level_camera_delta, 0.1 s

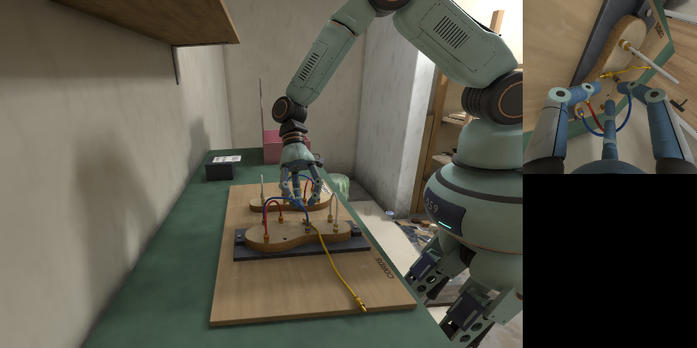R 84 296 563, 5 79 -61, 5 -61 -79, 27, tips 0 -23 146, 18 10 146, -18 10 147. Base. Camera 393, -2 36 93, 100 5 0

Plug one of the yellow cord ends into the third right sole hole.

R499476515500500500511t500497500i505503500m494503500 B500500500
